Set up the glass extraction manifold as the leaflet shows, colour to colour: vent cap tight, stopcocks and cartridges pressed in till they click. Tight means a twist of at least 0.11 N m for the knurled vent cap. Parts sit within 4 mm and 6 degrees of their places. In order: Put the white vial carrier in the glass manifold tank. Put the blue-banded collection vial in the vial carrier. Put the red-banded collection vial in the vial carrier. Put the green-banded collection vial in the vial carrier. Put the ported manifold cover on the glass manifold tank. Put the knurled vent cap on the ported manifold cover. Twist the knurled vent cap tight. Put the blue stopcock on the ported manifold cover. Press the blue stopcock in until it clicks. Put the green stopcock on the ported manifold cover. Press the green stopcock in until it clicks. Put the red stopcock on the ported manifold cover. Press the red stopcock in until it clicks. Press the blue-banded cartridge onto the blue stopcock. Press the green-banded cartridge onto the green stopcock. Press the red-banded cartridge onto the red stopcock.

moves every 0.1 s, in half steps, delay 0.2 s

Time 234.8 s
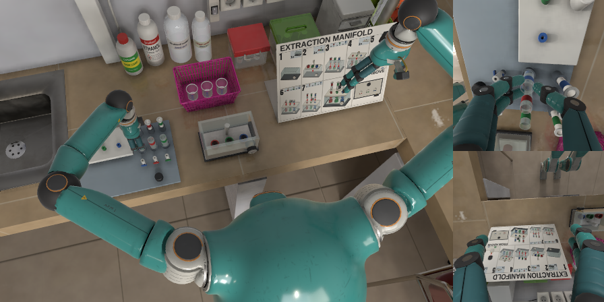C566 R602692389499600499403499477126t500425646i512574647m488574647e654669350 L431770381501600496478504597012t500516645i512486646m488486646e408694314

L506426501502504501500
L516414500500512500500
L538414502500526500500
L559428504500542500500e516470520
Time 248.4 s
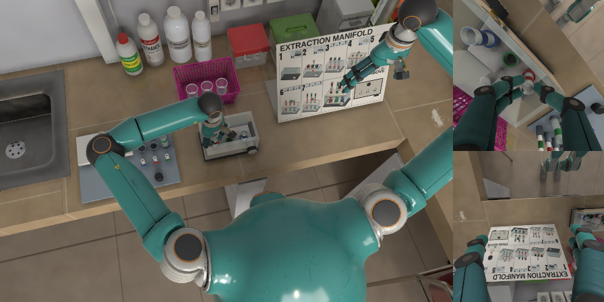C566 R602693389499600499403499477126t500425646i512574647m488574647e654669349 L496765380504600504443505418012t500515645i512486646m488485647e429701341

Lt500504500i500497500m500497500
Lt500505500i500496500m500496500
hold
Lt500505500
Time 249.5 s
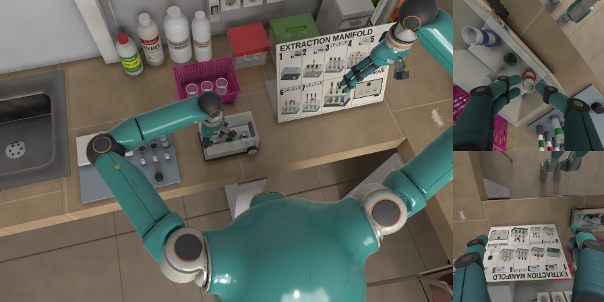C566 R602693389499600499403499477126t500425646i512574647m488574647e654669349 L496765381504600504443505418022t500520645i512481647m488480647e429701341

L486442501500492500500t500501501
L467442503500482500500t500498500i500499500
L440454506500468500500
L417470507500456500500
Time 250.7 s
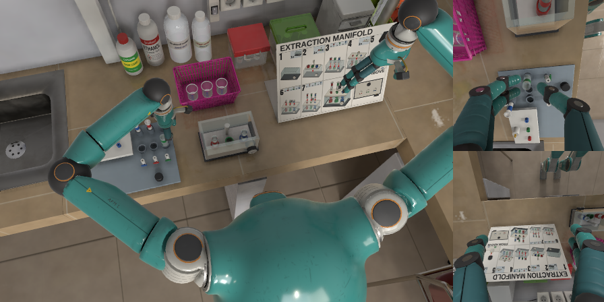C566 R602693389499600499403499477126t500425646i512574647m488574647e654669349 L458753384501600505511505401024t500522646i512480647m488480647e413693321

L495526502
hold
hold
hold
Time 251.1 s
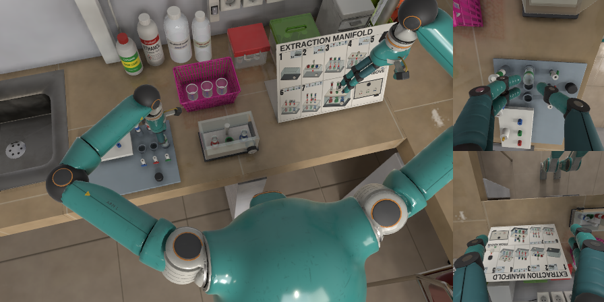C566 R602693389499600499403499477126t500425646i512574647m488574647e654669349 L452762385501600505522504403024t500522646i512480647m488480647e411696319

L498518499
L498534499
L499540497
L500532500
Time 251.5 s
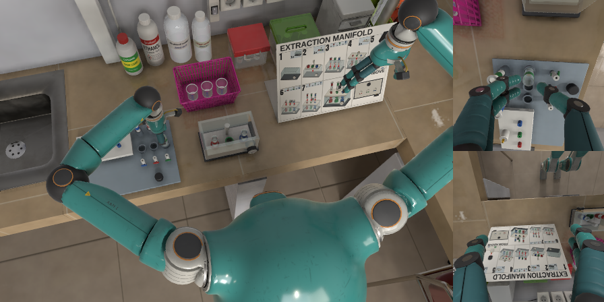C566 R602692389499600499403499477126t500425646i512574647m488574647e654669349 L452764385501600505522504403024t500522646i512480647m488480647e411697319

L500520500
L500506500500498500500
hold
Lt500496500i500505500m500506500
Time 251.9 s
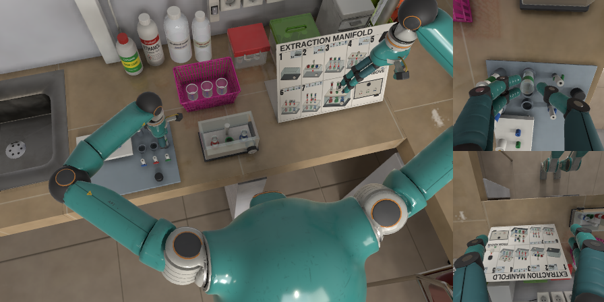C566 R602693389499600499403499477126t500425646i512574647m488574647e654669349 L452770385501600505522504403024t500522646i512480647m488480647e411700319

Lt500495500
Lt500495500i500505500m500507499
Lt500495500i500506500m500507499
Lt500499500i500506500m500503500
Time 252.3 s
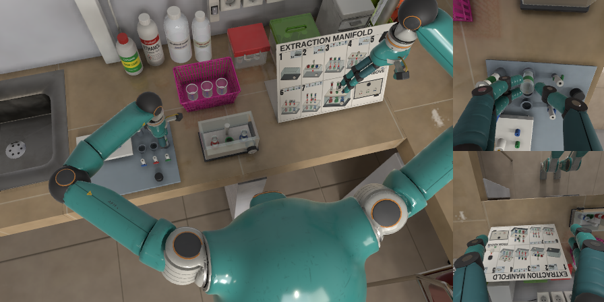C566 R602692389499600499403499477126t500425646i512574647m488574647e654669349 L452770384501600505523504403016t500518646i512484647m488484647e411700319

Lt500498499i500501499m500501499
Lt500495498i500502498m500503498
Lt500491497i500504498m500506498
Lt500492497m500505498
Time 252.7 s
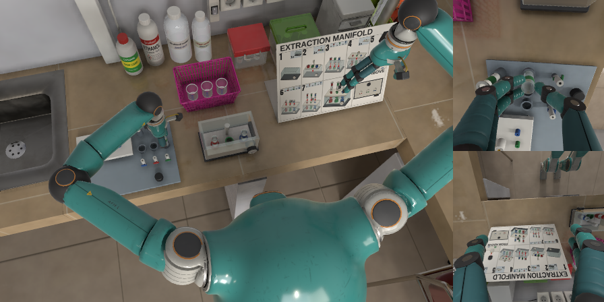C566 R602693389499600499403499477126t500425646i512574647m488574647e654669349 L452770384501600505523504403014t500517646i512486647m488486647e411700319

hold
Li500505498m500506498
Lt500494498
hold
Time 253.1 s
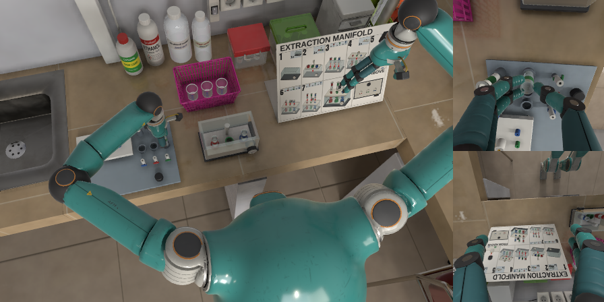C566 R602693389499600499403499477126t500425646i512574647m488574647e654669349 L452770384501600505523504403012t500516645i512486647m488486647e411700319

L500496500
L500476500
L502452501
L506426501500496500500t500493497i500505498
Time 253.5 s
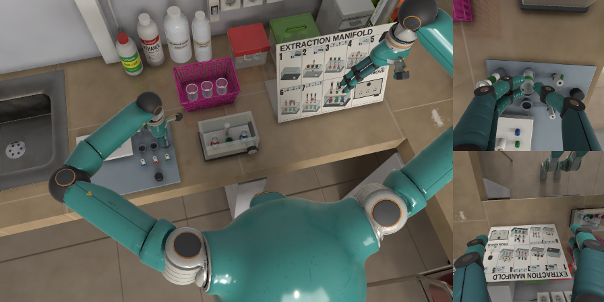C566 R602693389499600499403499477126t500425646i512574647m488574647e654669349 L452769384501600504523504403012t500516645i512486646m488486647e411700319

L516412500500490500500e509456505
L535412498500474500500
L557424499499456502500
L580448500499438502500
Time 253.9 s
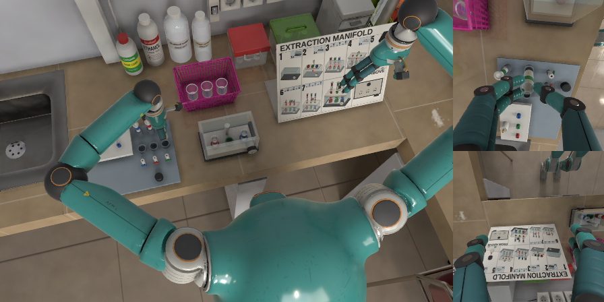C566 R602692389499600499403499477126t500425646i512574647m488574647e654669349 L454753385500600505528505404012t500516645i512486646m488486647e412693319

L595470501499428502500i500506498m500507497
L600488499499422502500t500492497
L602496500497418501500i500507498
L604500501498418499500e565486560
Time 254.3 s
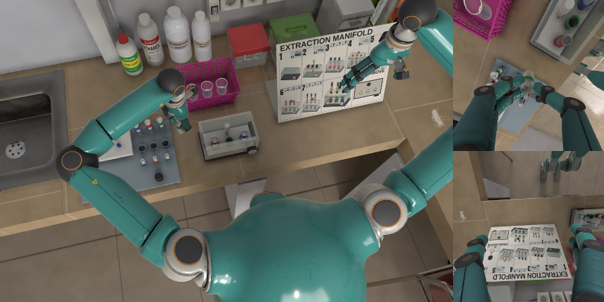C566 R602693389499600499403499477126t500425646i512574647m488574647e654669349 L472743384497600503568504427012t500516645i512486646m488487646e419688328

L604500501500420500500
L602506500500420500500
L598516500500422500500
L580536500500436500500
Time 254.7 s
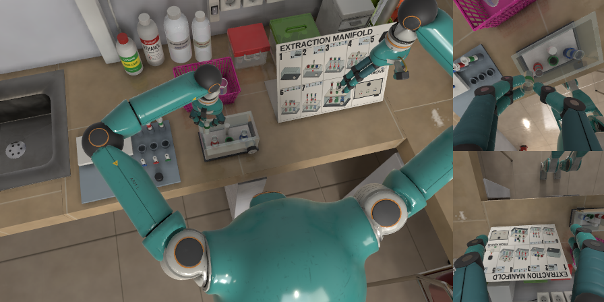C566 R602693389499600499403499477126t500425646i512574647m488574647e654669349 L494743384496600500597504478012t500516645i512487647m488487646e432685341

L556554501501454498500
L530558500499474497500
L512548499501490498500
L503530499
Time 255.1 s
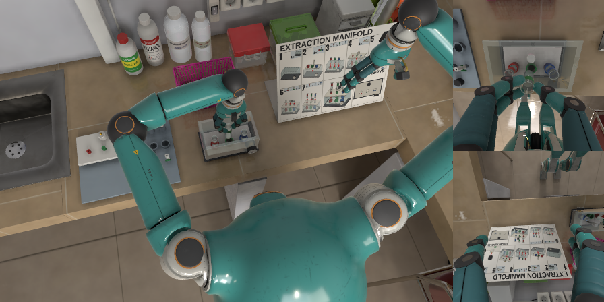C566 R602693389499600499403499477126t500425646i512574647m488574647e654669349 L509751384496600497598504520012t500516645i512487647m488487646e445688350

L501510498500500500500
hold
hold
L499504502503500499500
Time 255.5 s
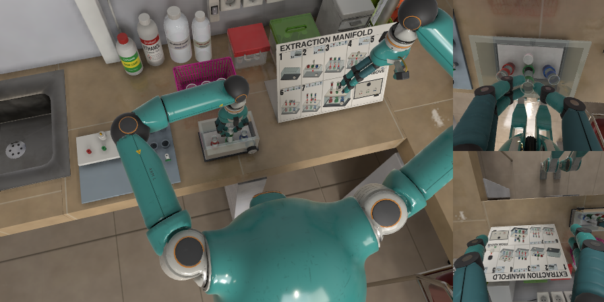C566 R602692389499600499403499477126t500425646i512574647m488574647e654669349 L510756384497600497597504522012t500516645i512487647m488487646e446692351

L497510501507500499500
L498512499507500499500
L498510499506500501500
hold
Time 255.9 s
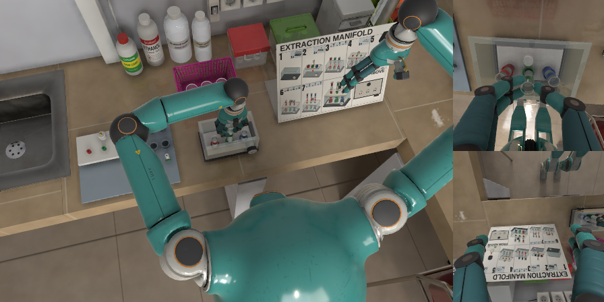C566 R602693389499600499403499477126t500425646i512574647m488574647e654669349 L510758384497600500597503522012t500516645i512487647m488487646e445692351

L500504500
L500502500
hold
hold
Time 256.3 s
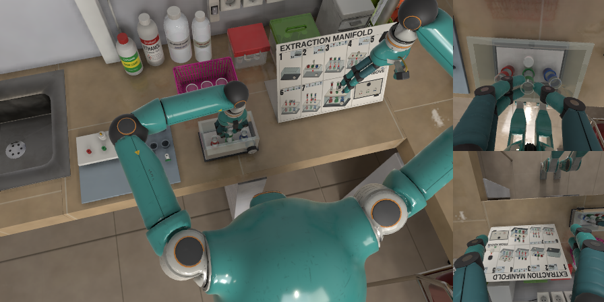C566 R602693389499600499403499477126t500425646i512574647m488574647e654669349 L510759384497600502597503523012t500516645i512487647m488487646e444692350

L498504499501500498500
L499510497503500499500
L499516497
L500520500
L499524502
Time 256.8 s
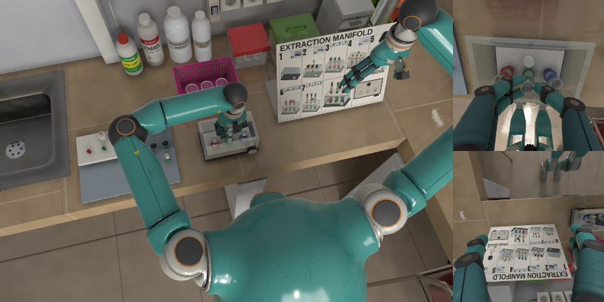C566 R602693389499600499403499477126t500425646i512574647m488574647e654669349 L510760384497600503597502523012t500516645i512487647m488487646e444693350

L500522500
L500514500
hold
hold
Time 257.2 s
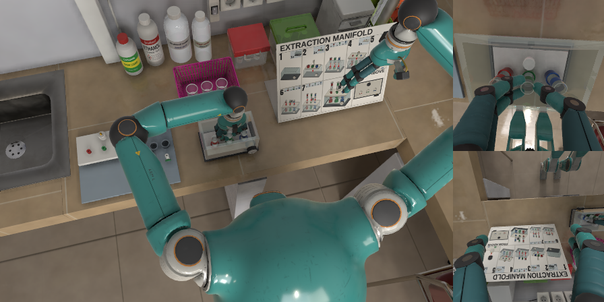C566 R602693389499600499403499477126t500425646i512574647m488574647e654669349 L509765384497600503597502523012t500516645i512487647m488487646e444695350

hold
Lt500496499i500503499m500503499
Lt500499500i500501500m500501500
Lt500501500i500498500m500499500
Lt500503500i500497500m500497500
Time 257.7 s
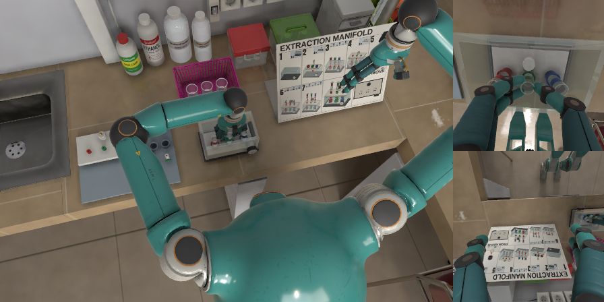C566 R602693389499600499403499477126t500425646i512574647m488574647e654669349 L509765384497600503597502523013t500516646i512486647m488486646e444696351

Lt500504500i500496500m500496500
Lm500496500
Li500496500
Lm500498500
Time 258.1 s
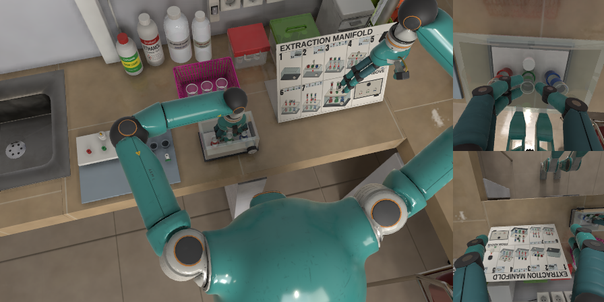C566 R602693389499600499403499477126t500425646i512574647m488574647e654669349 L509765384497600503597502523019t500520646i512483647m488483647e444696351

hold
Lm500499500
L500488500
L500468500
L500454500500486500500e500468496
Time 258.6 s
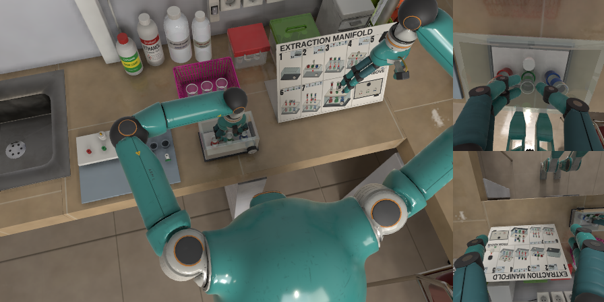C566 R602693389499600499403499477126t500425646i512574647m488574647e654669349 L509765384497600503597502523023t500521646i512480647m488481647e444696351

L496454503498460499500e500470496
L493462505499436497500t500508500i500493500m500492500e500476496
L493474505499424497500t500516500i500484500m500484500e498480495
L494482506499420497500t500523500i500477500m500477500
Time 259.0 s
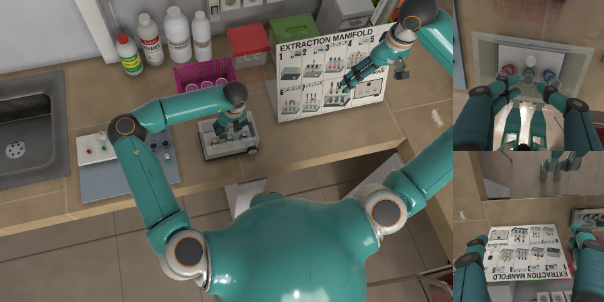C566 R602692389499600499403499477126t500425646i512574647m488574647e654669349 L509757384497600503594502535024t500521646i512480647m488480647e444691350

L493488505499420497500t500526500i500474500m500474500
L493490505499420497500t500527499i500473499m500472499
L493488505502420496500t500527499i500472499m500474499
L493490505502420496500m500480499
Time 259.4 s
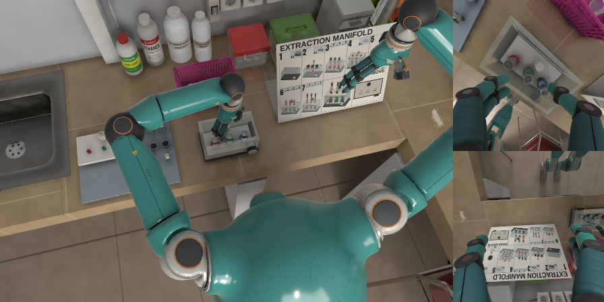C566 R602693389499600499403499477126t500425646i512574647m488574647e654669349 L508753385498600500559501581068t500544646i512458647m488458647e443687349

L493492505502424496500
L495494504501434498500t500504500
L496494503501448498500t500501500
L496496503500466500500
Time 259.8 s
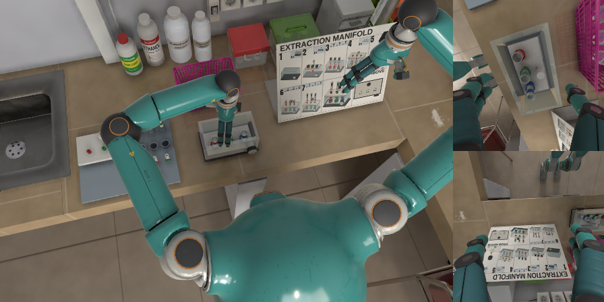C566 R602693389499600499403499477126t500425646i512574647m488574647e654669349 L506750387501600500504500600122t500570645i512431647m488431646e442686347

L497498501500486500500
hold
L500500500500500500500
hold
